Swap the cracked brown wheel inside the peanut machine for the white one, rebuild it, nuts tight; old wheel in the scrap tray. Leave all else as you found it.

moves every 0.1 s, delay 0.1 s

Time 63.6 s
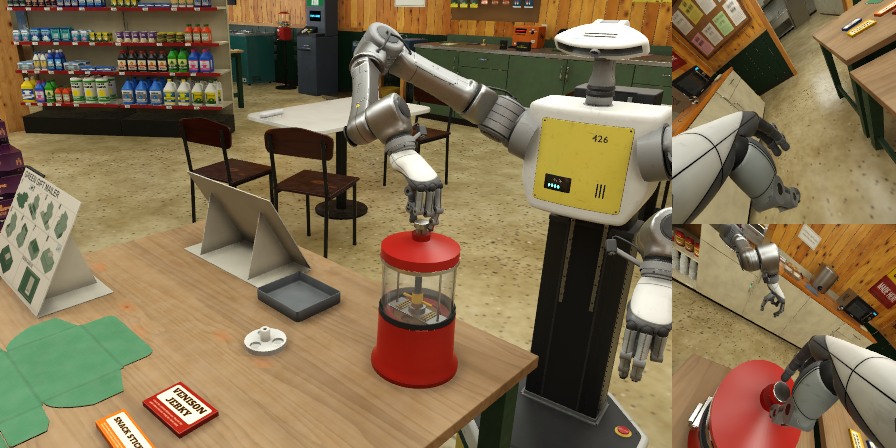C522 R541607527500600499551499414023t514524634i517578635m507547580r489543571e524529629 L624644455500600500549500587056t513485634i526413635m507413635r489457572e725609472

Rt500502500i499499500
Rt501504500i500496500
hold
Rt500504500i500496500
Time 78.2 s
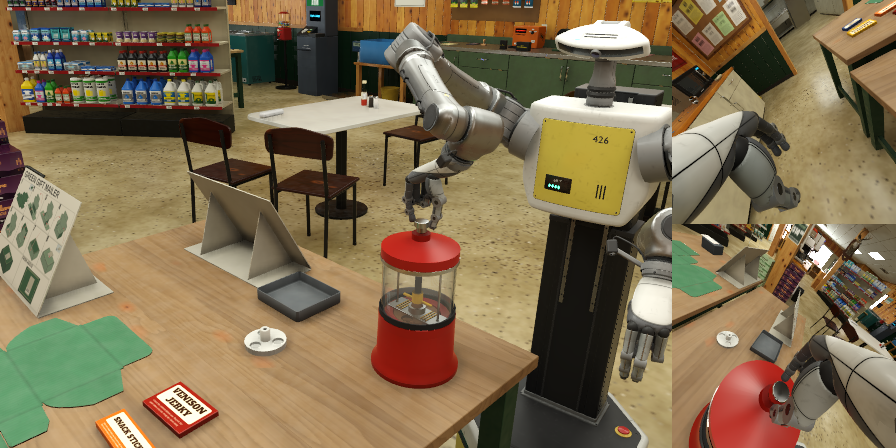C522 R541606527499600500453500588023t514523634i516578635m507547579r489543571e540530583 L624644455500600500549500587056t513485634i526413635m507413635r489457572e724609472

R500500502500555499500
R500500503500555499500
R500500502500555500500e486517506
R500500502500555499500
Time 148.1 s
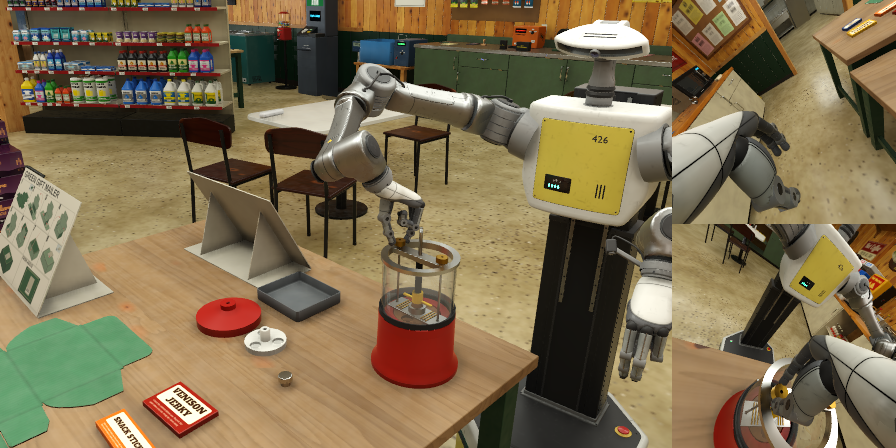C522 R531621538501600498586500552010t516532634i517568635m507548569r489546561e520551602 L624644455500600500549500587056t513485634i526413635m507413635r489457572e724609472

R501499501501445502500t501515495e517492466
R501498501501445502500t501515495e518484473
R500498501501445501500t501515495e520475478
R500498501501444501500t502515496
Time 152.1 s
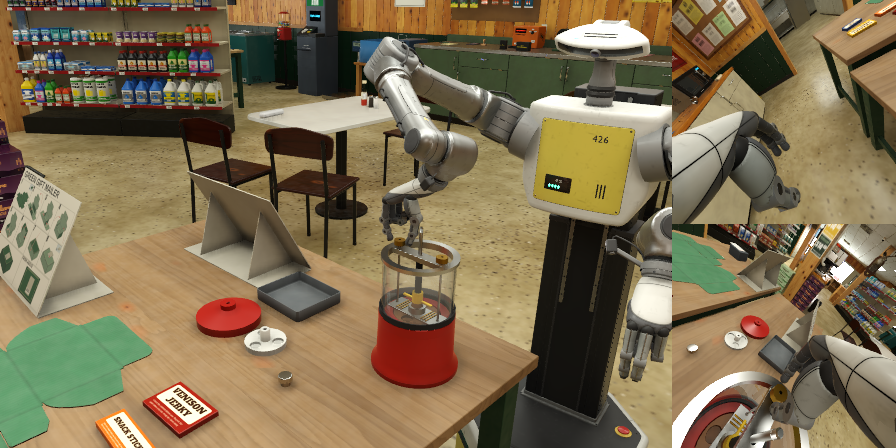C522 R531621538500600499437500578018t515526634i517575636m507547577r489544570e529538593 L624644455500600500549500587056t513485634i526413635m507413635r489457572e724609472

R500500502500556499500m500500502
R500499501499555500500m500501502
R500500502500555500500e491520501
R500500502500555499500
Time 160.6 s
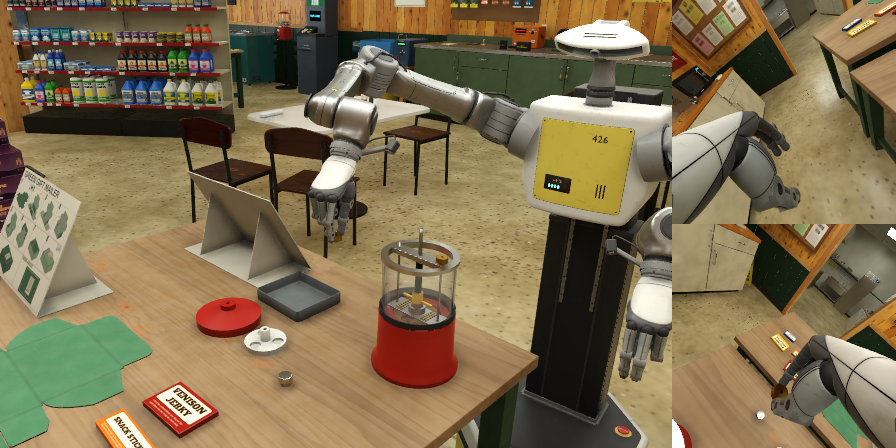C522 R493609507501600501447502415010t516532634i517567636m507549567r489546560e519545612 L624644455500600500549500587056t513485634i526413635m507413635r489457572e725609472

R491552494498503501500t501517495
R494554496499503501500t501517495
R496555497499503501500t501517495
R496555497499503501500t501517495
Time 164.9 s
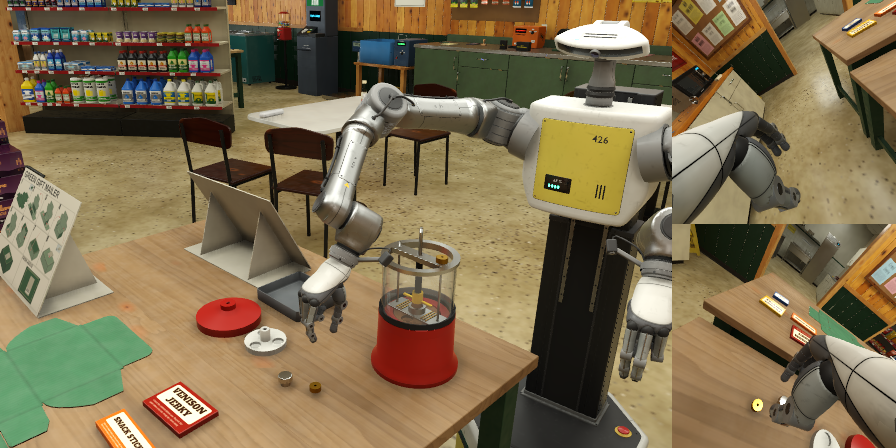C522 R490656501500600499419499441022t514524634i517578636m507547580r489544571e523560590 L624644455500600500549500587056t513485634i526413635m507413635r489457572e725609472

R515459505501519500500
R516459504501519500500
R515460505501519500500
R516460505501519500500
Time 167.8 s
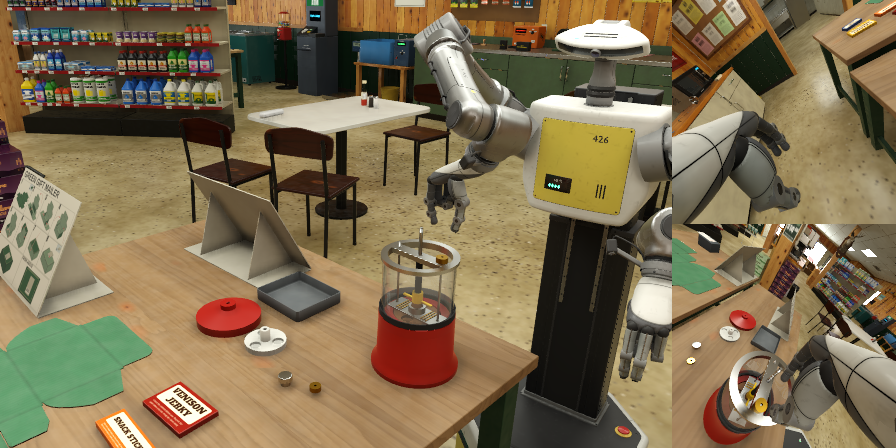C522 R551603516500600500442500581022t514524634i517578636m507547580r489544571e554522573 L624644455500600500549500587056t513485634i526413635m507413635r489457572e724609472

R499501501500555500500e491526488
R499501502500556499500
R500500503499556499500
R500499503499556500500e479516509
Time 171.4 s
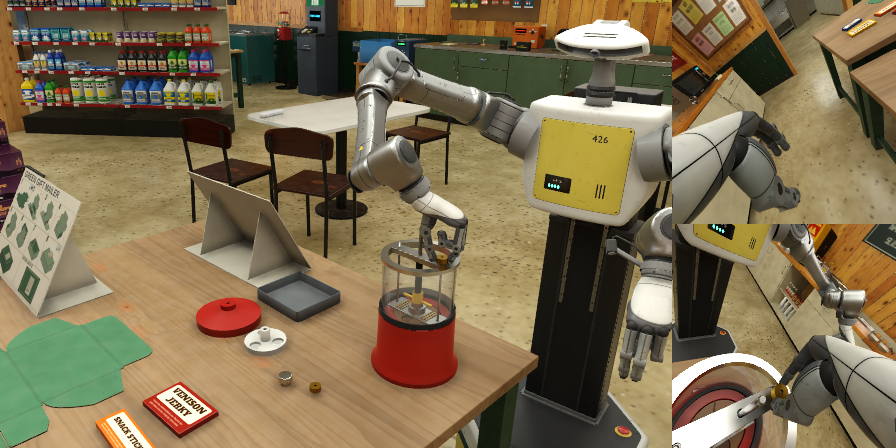C522 R551622517500600500599500489009t516532634i517568635m507547576r489544567e527541594 L624644455500600500549500587056t513485634i526413635m507413635r489457572e725609472

R501499501500447500500t501515495i503485495m500500497r500501497
R501499501500444501500t501515495m500500497r500501497
R501498501501444501500t501515496m500500497r500501497e529507457
R501498501501444501500t501515496i502485495m500500497r500501497
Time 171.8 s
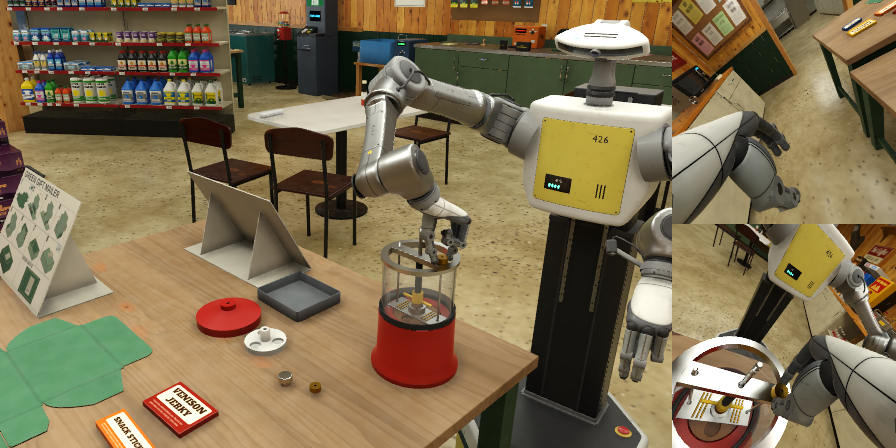C522 R551622517500600499581501558009t516533633i517568635m507548572r489545563e535545578 L624644455500600500549500587056t513485634i526413635m507413635r489457572e724609472

R500498501501444501500t501515496m500500497
R500498501501444501500t501516495m500501497r500501498e527493476
R500498501500444501500t501515495r500501499
R500498501500444501500t501515495
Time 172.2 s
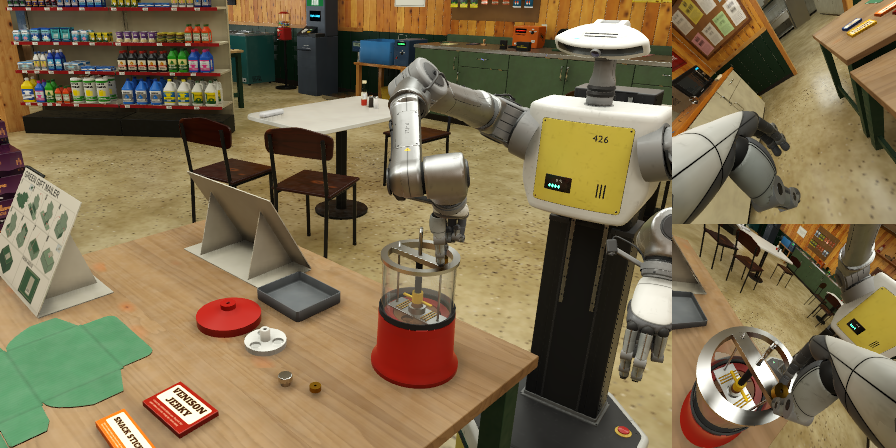C522 R551622517501600499516500599009t516533634i517568635m507548568r489546561e545542569 L624644455500600500549500587056t513485634i526413635m507413635r489457572e724609472

R500498501500443501500t501515496e517478497
R500498501500444502500t501515496
R500498501500444501500t501515496
R500498501500443501500t501515495
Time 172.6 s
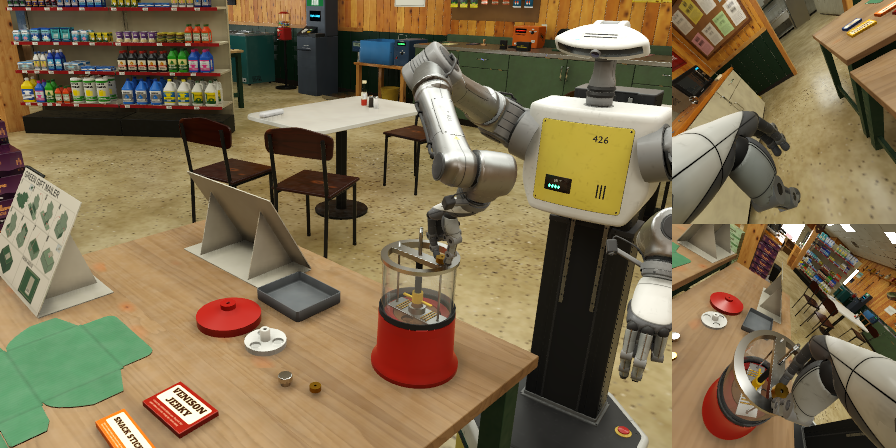C522 R551622517501600500441500581010t516533634i517568635m507549568r489546560e549532571 L624644455500600500549500587056t513485634i526413635m507413635r489457572e724609472

R500498501500444501500t501515496e497477520
R500498501499444500500t501515495
R500498501500444500500t501515496
R500498501499444500500t501515496e480489534
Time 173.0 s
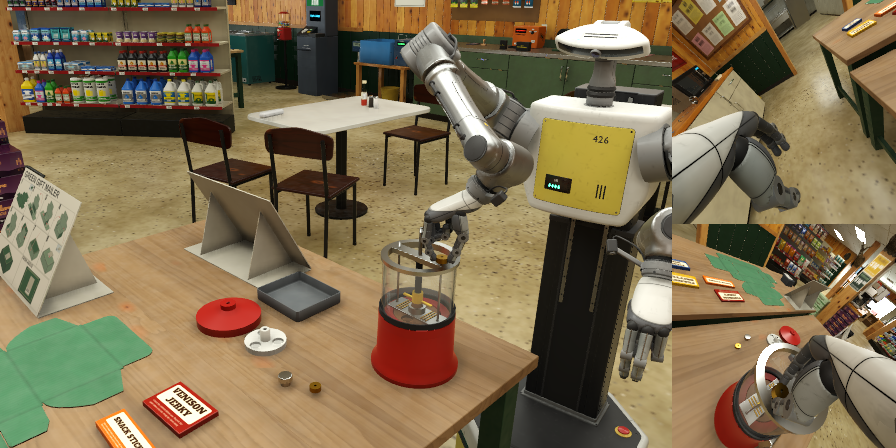C522 R551622516501600501403500523010t516532634i517568635m507549568r489546560e547526578 L624644455500600500549500587056t513485634i526413635m507413635r489457572e724609472

R500498501499445500500t501515496
R500498501499445499500t501516495
R501498501500445499500t501516495e470507545
R500498501499448500500t501516495
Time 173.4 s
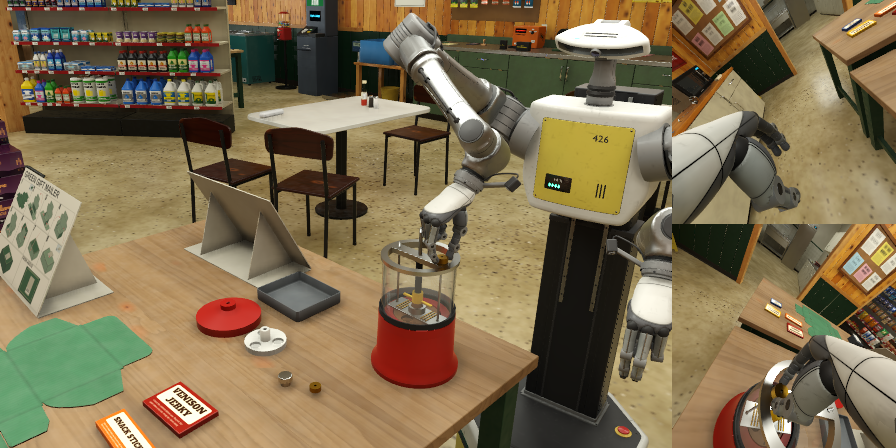C522 R551622516500600501421501439010t516532634i517568635m507549568r489546560e535523598 L624644455500600500549500587056t513485634i526413635m507413635r489457572e724609472

R500498501499466500500t501515495
Rt501516495
Rt501516495
R501498500499501499500t501516496
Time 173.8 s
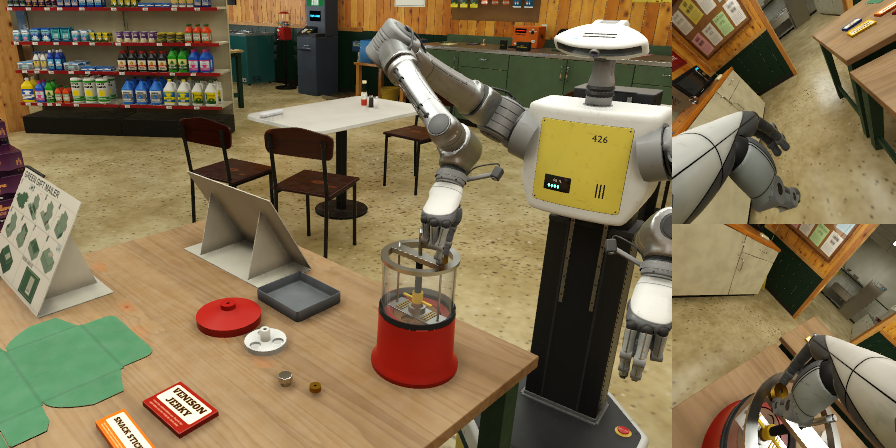C522 R551622516499600501451500413010t516532634i517568635m507549568r489546560e531525605 L624644455500600500549500587056t513485634i526413635m507413635r489457572e725609472

Rt501516496
R500498501t501516495
Rt501512497i502489497
R500498501500502500500t500504499i500496499
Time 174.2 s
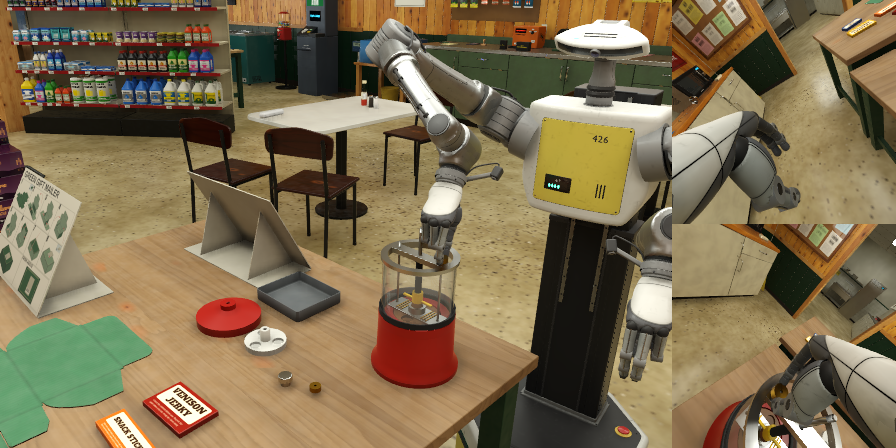C522 R551622516500600500451500413010t516532634i517568635m507549568r489546560e530526606 L624644455500600500549500587056t513485634i526413635m507413635r489457572e724609472

R500499501500507500500t500499500i500501500
R501499501500524500500e514493478
R501499501500542500500i500501500
R501499501500553500500t500499500i500501500
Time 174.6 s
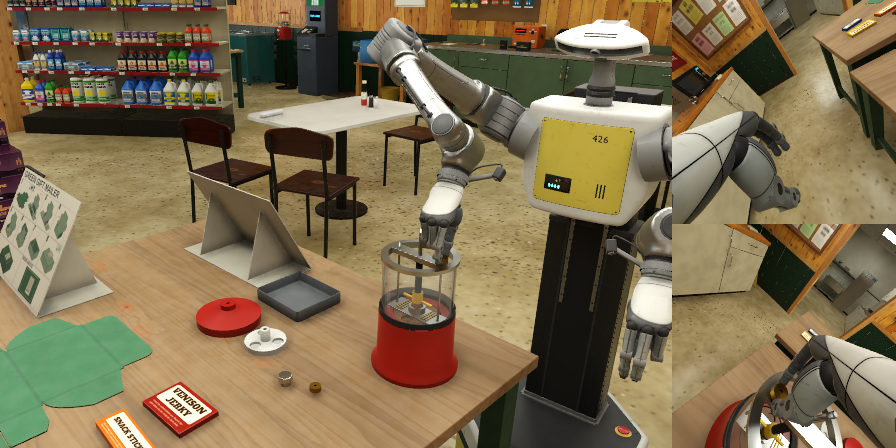C522 R551622516500600500433500426013t515530634i517570635m507549568r489546560e535523598 L624644455500600500549500587056t513485634i526413635m507413635r489457572e724609472

R500499501500555500500t500497500i500503500e529499453
R500500501501555501500
R500500502501555501500m500500501
R500500503501555500500t500498500i500502500m500499506r500498505
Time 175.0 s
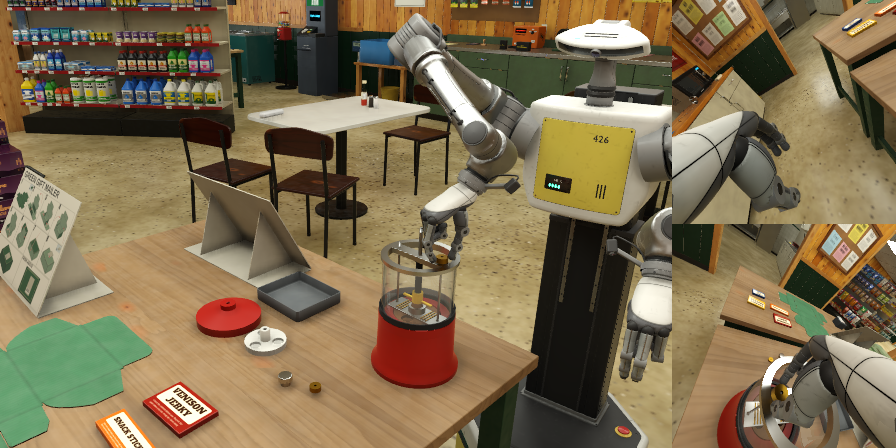C522 R551622516501600499400501494017t515527634i517572635m507549568r489546560e545524582 L624644455500600500549500587056t513485634i526413635m507413635r489457572e724609472

R499500503501555500500t500499500i499502500m500498508r500499506e515519468
R500500502501556500500m500498508r500499506
R501500502501555500500m500500506r500499506
R500500502501555500500
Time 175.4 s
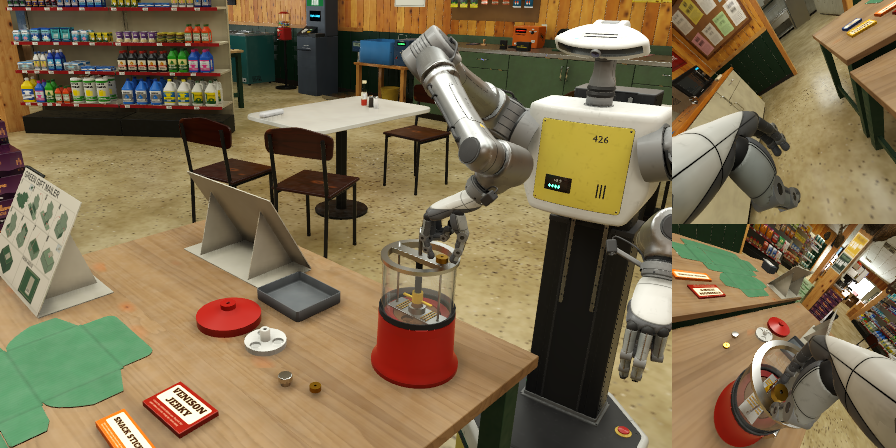C522 R551622516500600499425501566018t515526634i516575635m507546576r489545567e549532571 L624644455500600500549500587056t513485634i526413635m507413635r489457572e724609472

R500500502500555500500m500500502r500499504
R500500502500555500500m500500502e492526492
R500501503500555499500
R500501502500555499500
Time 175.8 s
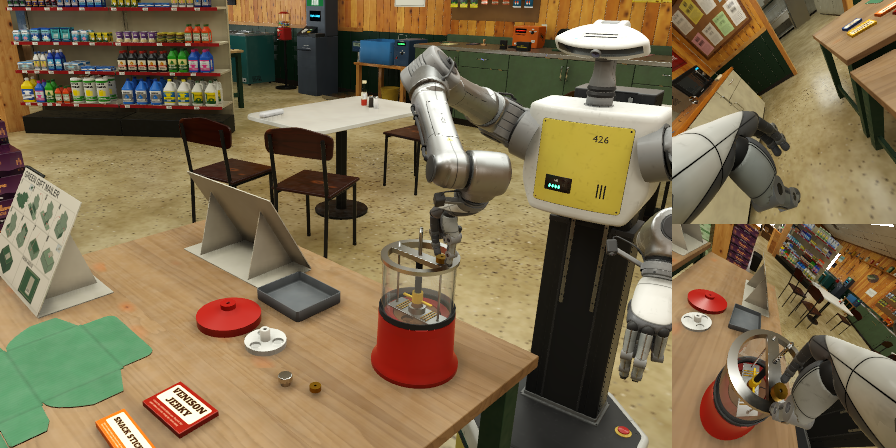C522 R551621516499600500492500600018t515526634i516575635m507546579r489544571e546541569 L624644455500600500549500587056t513485634i526413635m507413635r489457572e724609472

R499501503500555499500e480518511
R499500502500554499500
R500499502499554499500
R500499502499555499500
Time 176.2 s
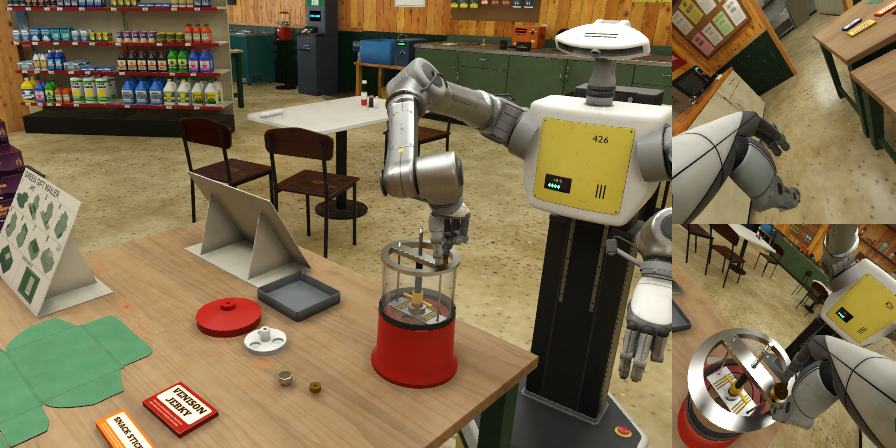C522 R551622516499600500564500577018t515526634i516575635m507547580r489544571e537545576 L624644455500600500549500587056t513485634i526413635m507413635r489457572e725609472

R500499502499555499500e475497537
R500499502499555499500
R500499502499556499500
R500499502498555499500
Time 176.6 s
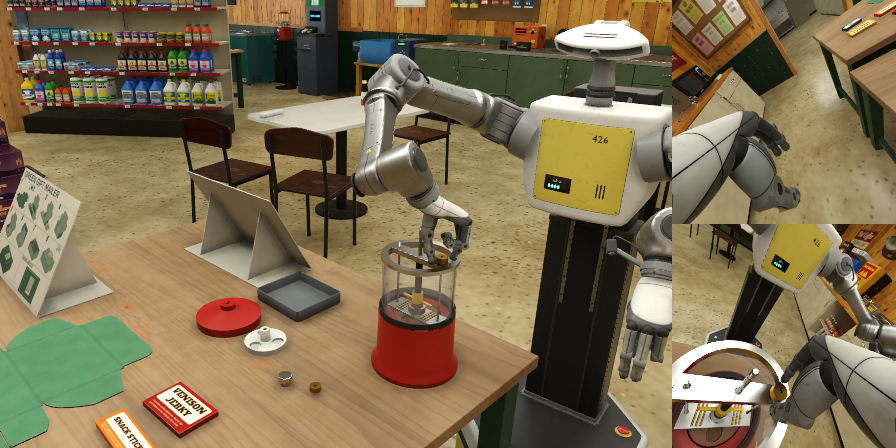C522 R551622516499600501599501510018t515526634i516575635m507547580r489544571e528542592 L624644455500600500549500587056t513485634i526413635m507413635r489457572e725609472

R500499502498552499500e488484541
R500499502498534499500
R500498502499514499500
hold
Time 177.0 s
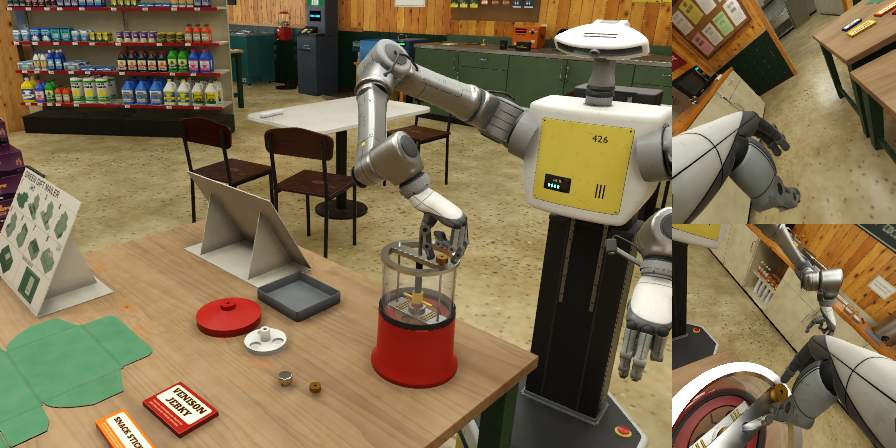C522 R551622517499600501589501454018t515526634i516575635m507547580r489544571e525536603 L624644455500600500549500587056t513485634i526413635m507413635r489457572e725609472

hold
hold
hold
hold
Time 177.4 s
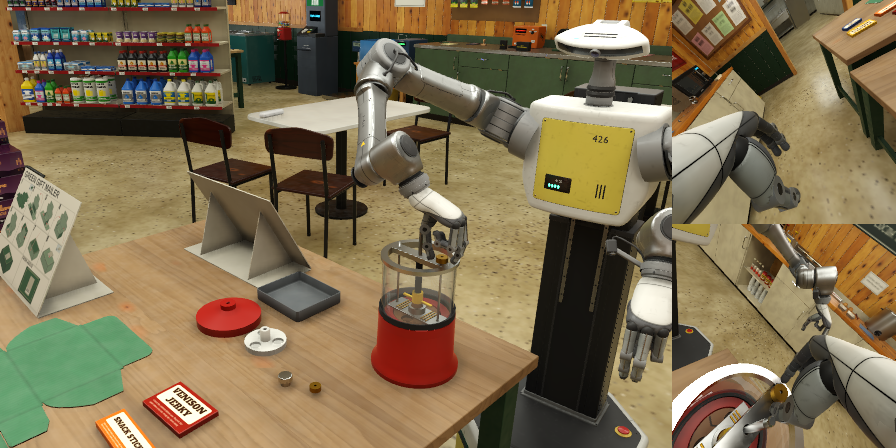C522 R551622516500600501588500453018t515526634i516575635m507547580r489544571e525536604 L624644455500600500549500587056t513485634i526413635m507413635r489457572e724609472

hold
R500500501
hold
R500500501
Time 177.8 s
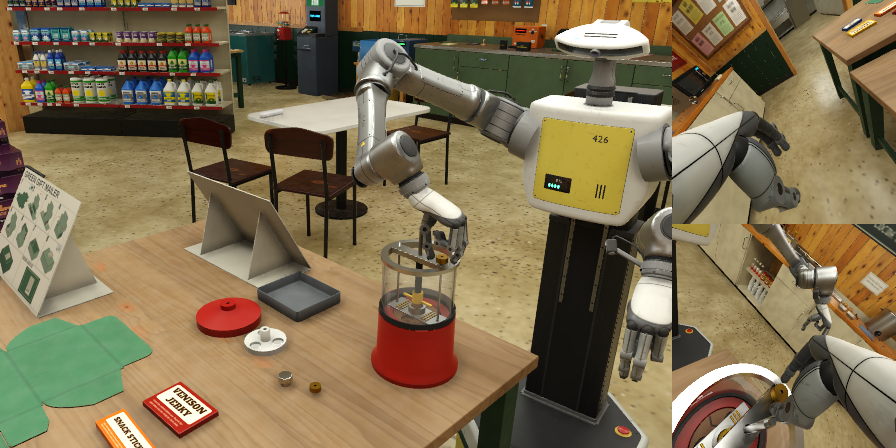C522 R551622516500600500588500453018t515526634i516575635m507547580r489544571e525537604 L624644455500600500549500587056t513485634i526413635m507413635r489457572e724609472

R499500501
hold
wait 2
R501499501t501504500i500498500
Rt501505500i500497500
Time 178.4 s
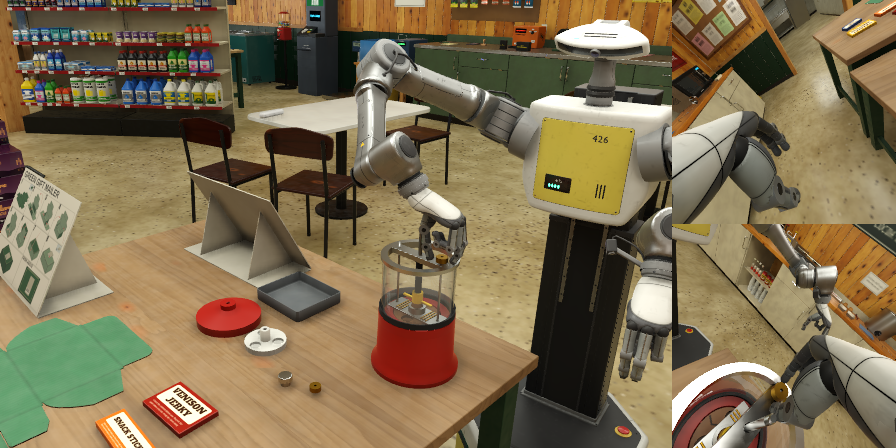C522 R551622516500600500588500453018t515527634i516575635m507547580r489544571e525537604 L624644455500600500549500587056t513485634i526413635m507413635r489457572e724609472

Rt501505500i500497500
Rt501504500i500496500
Rt500499500
Ri500496500
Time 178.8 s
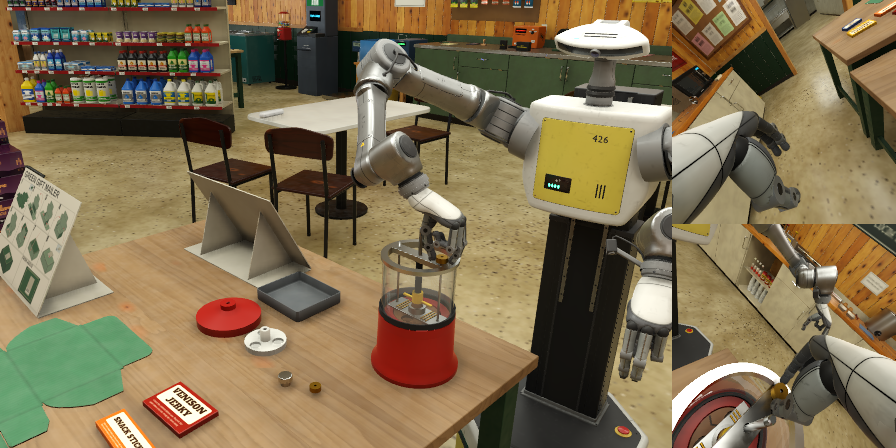C522 R551622516500600500588500453012t515531634i516571635m507547580r489544571e525537604 L624644455500600500549500587056t513485634i526413635m507413635r489457572e724609472

Ri500496500
Rt501507499i501496499r500500499
Rt501513497i501490497m500500497r500500497
Rt501518495i502485495
R500499502500488500500t501517495m500500496r500500497
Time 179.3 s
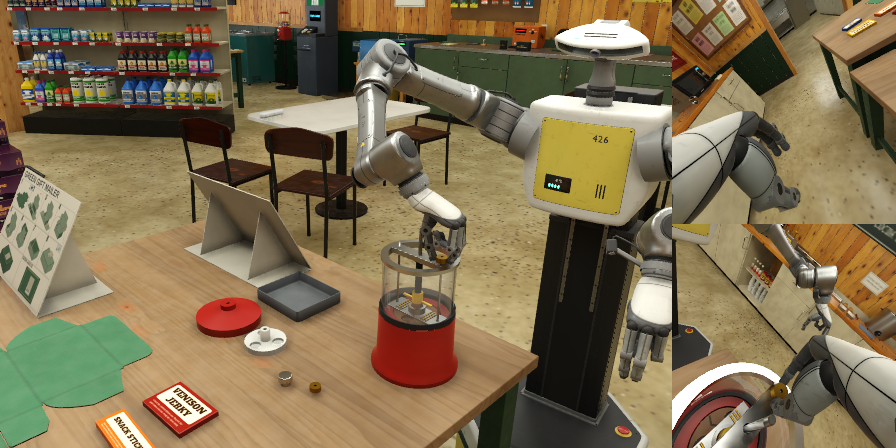C522 R551622516500600500588500453009t516532634i516568635m507547578r489544569e525537604 L624644455500600500549500587056t513485634i526413635m507413635r489457572e724609472

R500499502500468500500t501517495i502485495m500500497r500500497
R500499501500452500500t501516495i503484495m500500497r500500497
R500498501500446500500t501515496m500500497r500500497
R500498501500446500500t501515496m500500497r500501497e522514451
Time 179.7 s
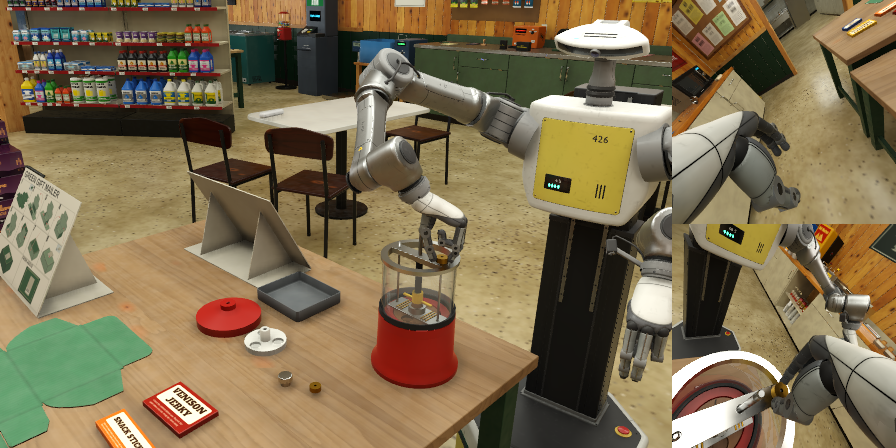C522 R551622516500600499600500509008t516534634i517569635m507547574r489544565e528543591 L624644455500600500549500587056t513485634i526413635m507413635r489457572e724609472

R500499502501446501500t501515496m500500497r500501497
R500499502501445501500t501515496m500500497r500501497
R500499502501445501500t501515495m500500497r500501497
R500499502501445501500t501515495m500501497
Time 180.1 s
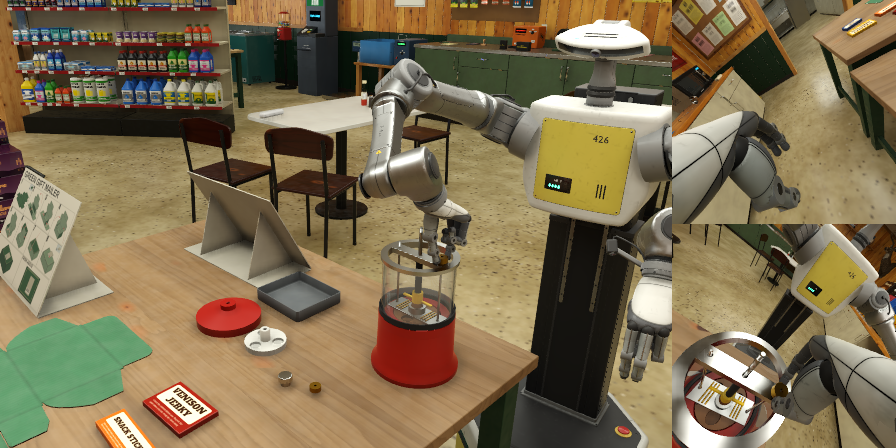C522 R551622516501600499565500576008t516533634i517569635m507547570r489545562e537546575 L624644455500600500549500587056t513485634i526413635m507413635r489457572e724609472

R499499502501445502500t501515495r500501499e528492474
R499498502500446502500t501515495r500501499
R499498502500446502500t501515496m500501499
R498499502500446501500t501515496
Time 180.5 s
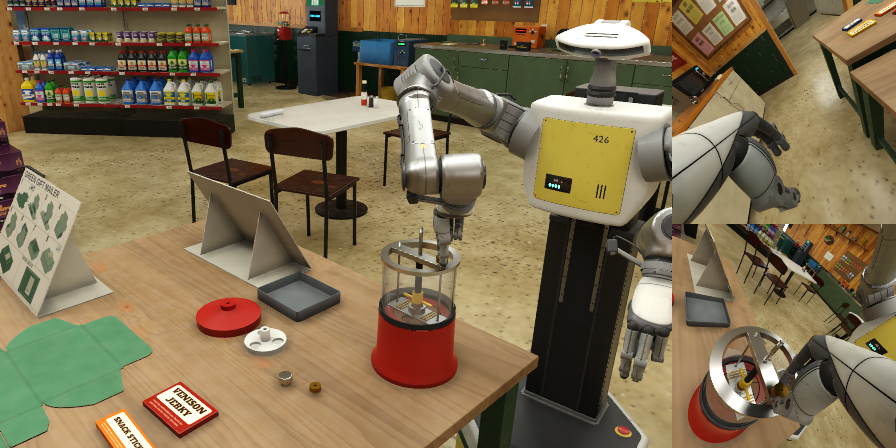C522 R551622516501600499493501600009t516533634i517569635m507548568r489546560e546541569 L624644455500600500549500587056t513485634i526413635m507413635r489457572e724609472

R498498501500446501500t501516496e513478501
R498498501500446501500t501516495
R499499501500446501500t501517495
R499499500500446501500t501517495i502485495
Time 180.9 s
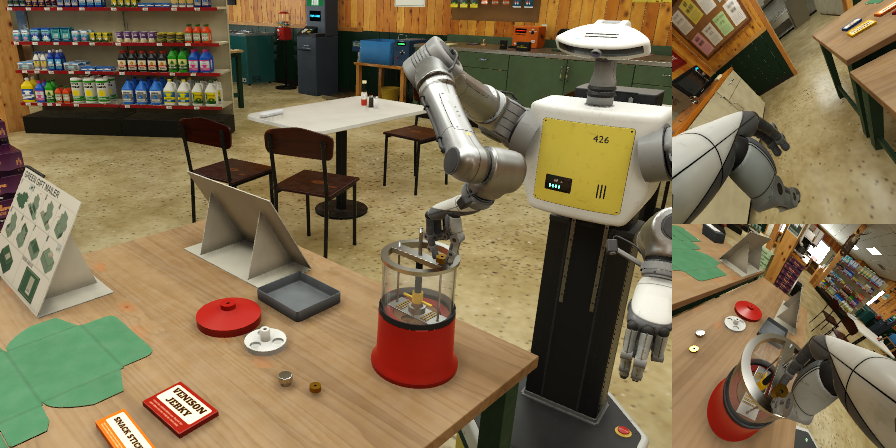C522 R551622517501600500425501566010t516532634i517568635m507549568r489546560e549531572 L624644455500600500549500587056t513485634i526413635m507413635r489457572e724609472

R499499500500446500500t501517495e494480522
R499498500500446500500t501517495
R499499501500446500500t501517495
R499499501499445500500t501518494
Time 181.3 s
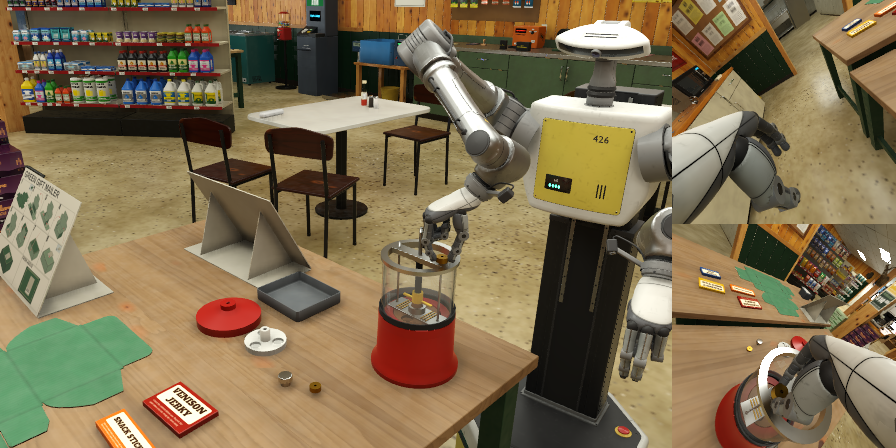C522 R551622516500600501400500494010t515532634i517567635m507549568r489546560e544524583 L624644455500600500549500587056t513485634i526413635m507413635r489457572e724609472

R499499501499446499500t501518494e474496541
R499499501499446499500t501518494
R500499501499446499500t501518495i502487496
R500499501499457499500t501518495
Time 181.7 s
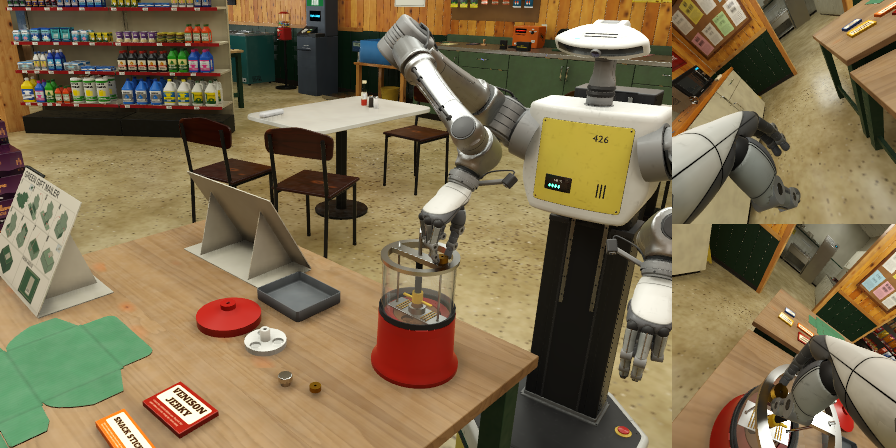C522 R551622516499600502433501426010t515532634i517567635m507549568r489546560e533524600 L624644455500600500549500587056t513485634i526413635m507413635r489457572e724609472

R499498501499478499500t501518495
Rt501518495
R500499500499500499500t501518495
Rt501518495
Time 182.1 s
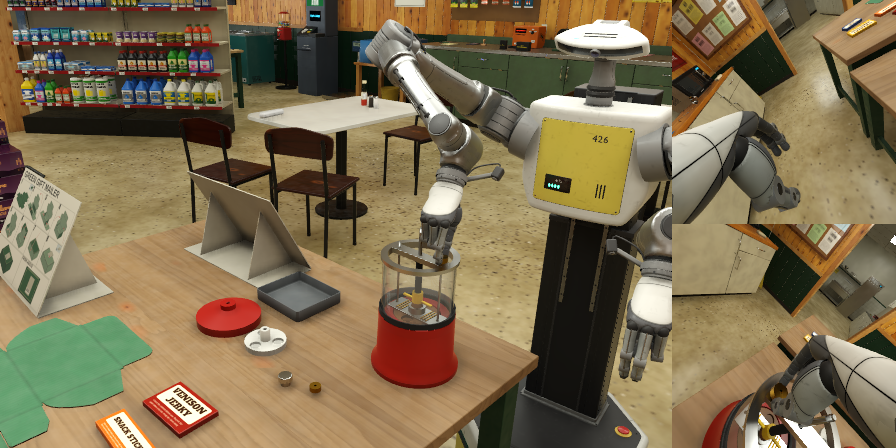C522 R550622516499600501449500414010t515532634i517567635m507549568r489546560e530526605 L624644455500600500549500587056t513485634i526413635m507413635r489457572e724609472

Rt501518495
R500499502500500500500t501518495
Rt501518495
Rt501518494
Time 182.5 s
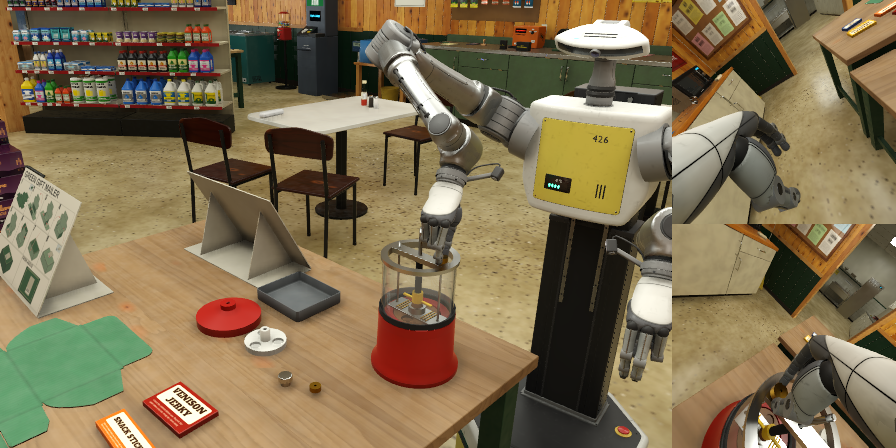C522 R551622516498600501450500413010t516532634i517568635m507549568r489546560e530526605 L624644455500600500549500587056t513485634i526413635m507413635r489457572e724609472

Rt501517494i503486495
R500499502500500500500t501517495
Rt500517495
Rt501517495
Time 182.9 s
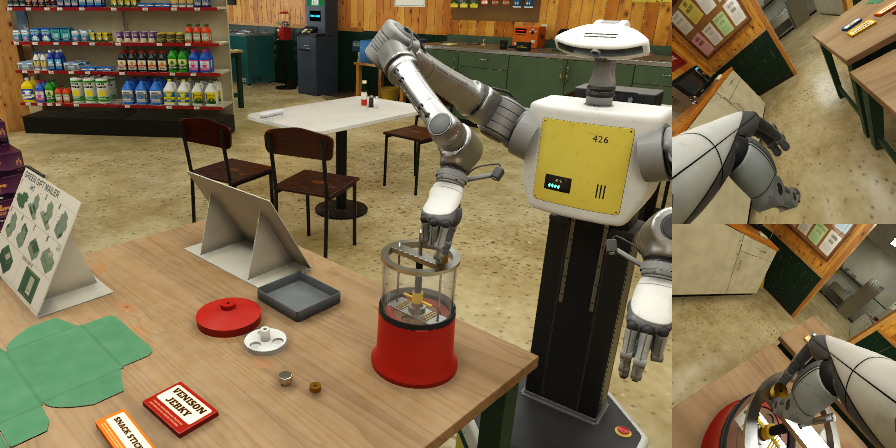C522 R550622517498600501450500413010t516533634i518568635m507549568r489546560e530526605 L624644455500600500549500587056t513485634i526413635m507413635r489457572e724609472

R500499501t500517495
Rt501512497i501490497
R500499501499503499500t500504499i500497499
R500499500499510498500t500499500i500501500
R500499500500528498500
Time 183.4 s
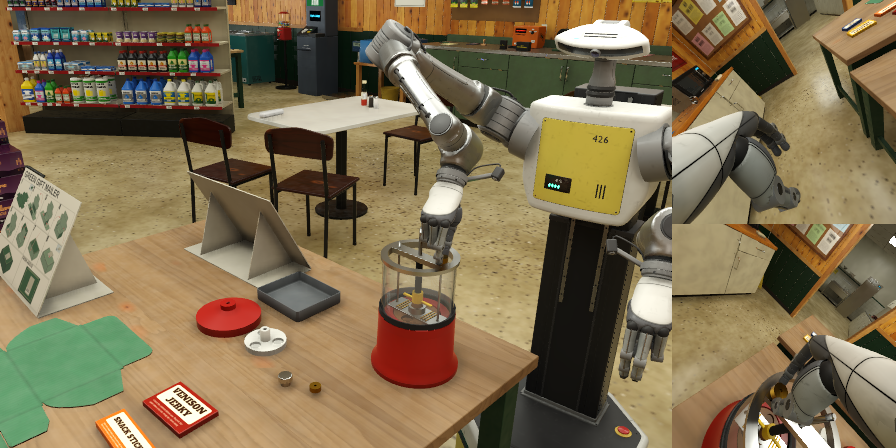C522 R550622516500600500445500416012t515531634i517569635m507549568r489546560e531526604 L624644455500600500549500587056t513485634i526413635m507413635r489457572e724609472

R500499500500545499500i500501500
R501499500500553501500t500500499i500501500e528494454
R501499500500554501500t500498499i500504500
R500499501501555501500i500503500
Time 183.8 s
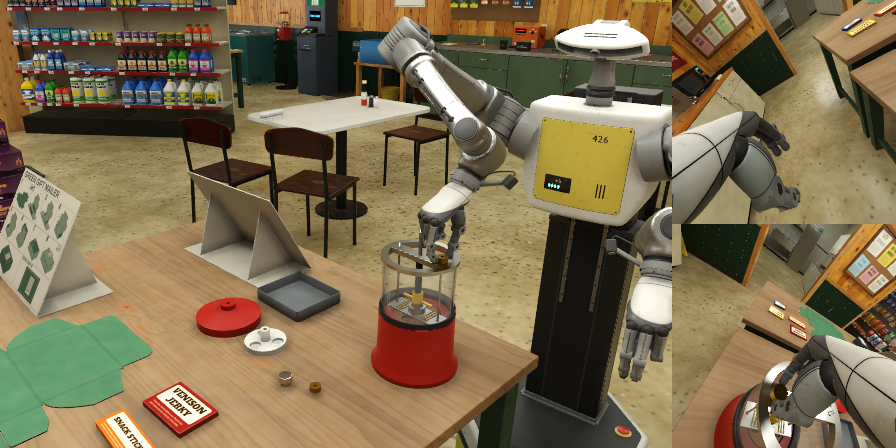C522 R550622516501600500405501469015t515529634i518571635m507549568r489546560e540524589 L624644455500600500549500587056t513485634i526413635m507413635r489457572e724609472

R499499502501555501500t500498500e524510459
R500500502501555501500i500501500m500499504r500499504
R501500502500555501500i499502500m500499506r500497506
R501500502501555500500m500500506r500497507
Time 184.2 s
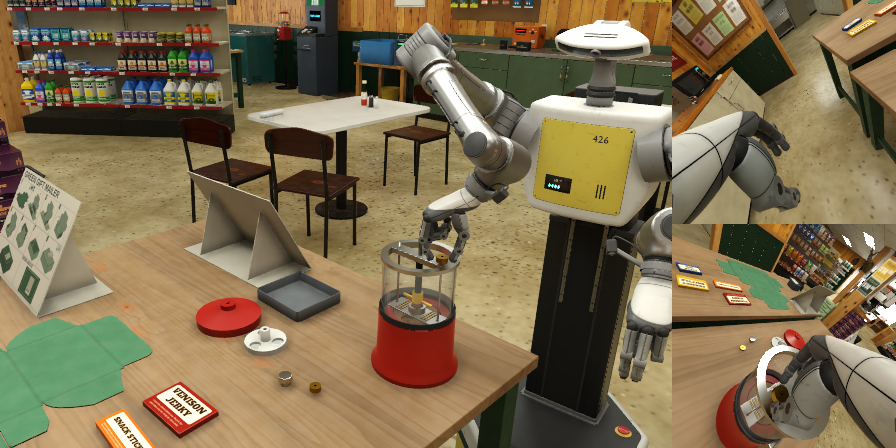C522 R550622516500600499407501536018t515527634i518573635m507548570r489546562e546527578 L624644455500600500549500587056t513485634i526413635m507413635r489457572e724609472

R500500502501554500500m499500506r500499506
R500500502500554499500m499500506r500500505e501525483
R500500502500554500500m500500502
R500500503500554500500m500500502r500500502
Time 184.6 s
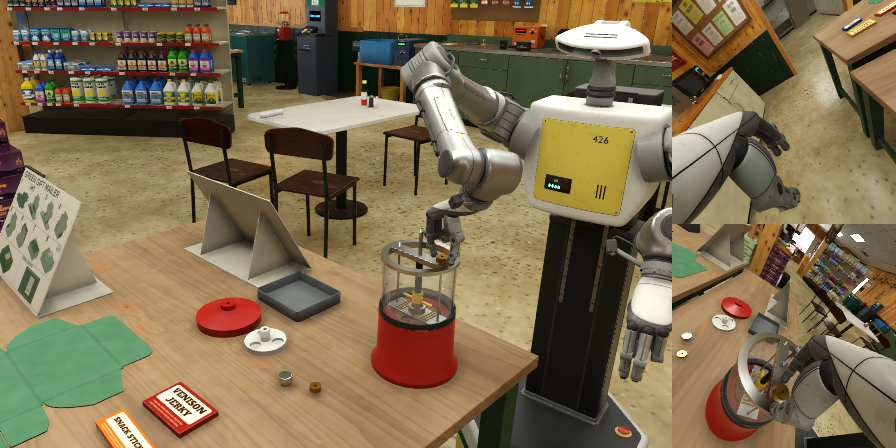C522 R550622516500600500467500594019t515526634i517575635m507548578r489543570e547538569 L624644455500600500549500587056t513485634i526413635m507413635r489457572e724609472

R500500503500555499500m500500502
R500500502499555499500
R499500502499555499500e480517511
R500500502500554499500m500500501
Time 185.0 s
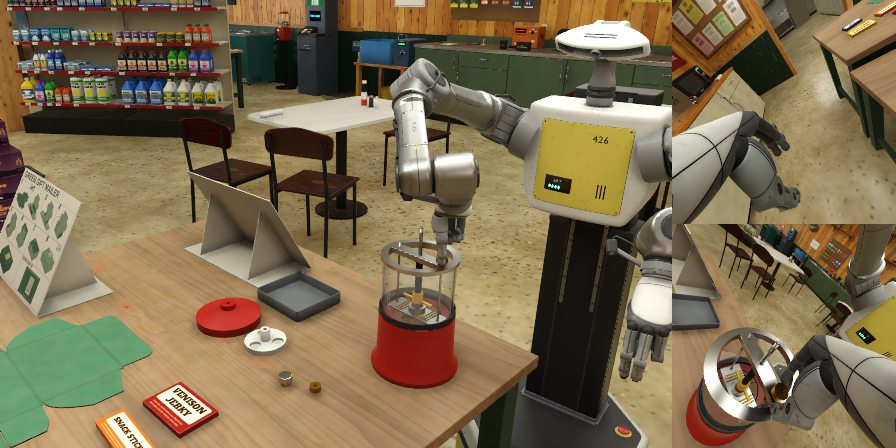C522 R551622516499600500542501591019t515526634i517575635m507547579r489544571e541546572 L624644455500600500549500587056t513485634i526413635m507413635r489457572e724609472

R500500502500554499500
R500500502499555499500
R500499502498555499500e474496538
R500499502498555499500
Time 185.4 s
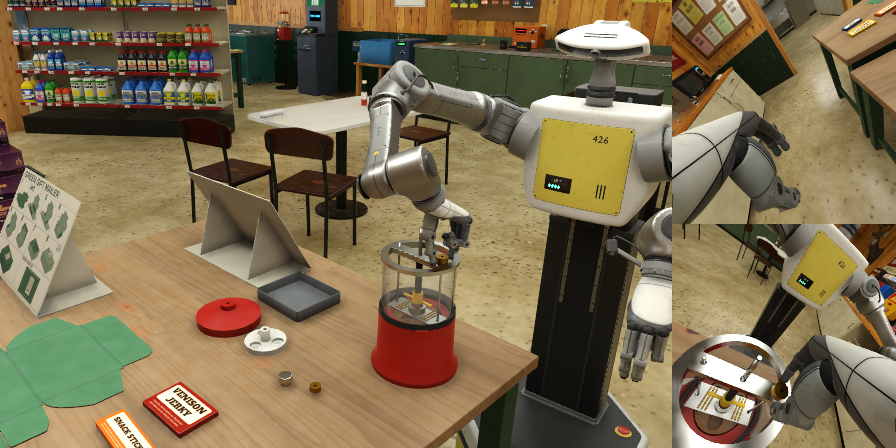C522 R551622516499600501593501536018t515527634i517575635m507547580r489544571e531546584 L624644455500600500549500587056t513485634i526413635m507413635r489457572e725609472

R500498502499555499500
R500499502499555499500
R500499501498550499500e489485540
R500498501498531499500
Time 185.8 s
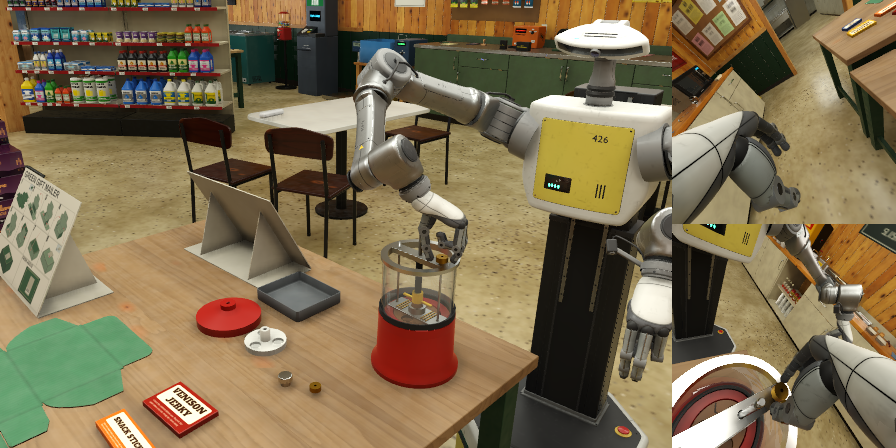C522 R551622516499600501593502463018t515527634i517575635m507547580r489544571e524540601 L624644455500600500549500587056t513485634i526413635m507413635r489457572e725609472

R500498502498513499500
hold
hold
hold
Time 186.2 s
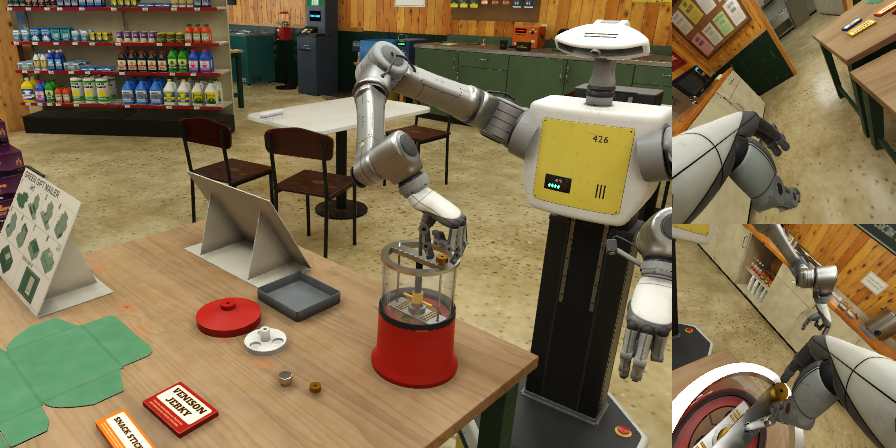C522 R551622516500600500588500453018t515527634i517575635m507547580r489544571e524538605 L624644455500600500549500587056t513485634i526413635m507413635r489457572e724609472

Rt501503500i500496500
Ri500493500
Ri499497500
Rt500503500i499496500
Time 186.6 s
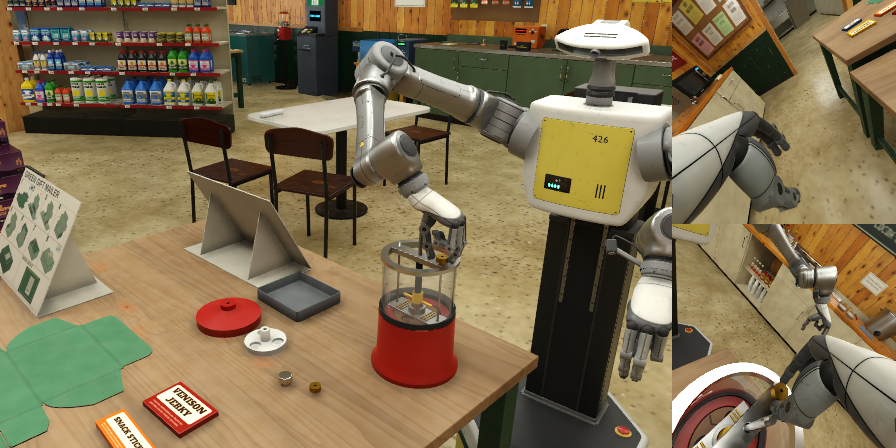C522 R551622517500600500588500453013t515529634i516571635m507547580r489544571e524538605 L624644455500600500549500587056t513485634i526413635m507413635r489457572e724609472

Rt500502501i499501500
Rt500502501i500501500
Rt500503500
Rt500504499i501495499
Rt501510497i502488497m500500497r500500498
Rt501515495i502483495r500500497
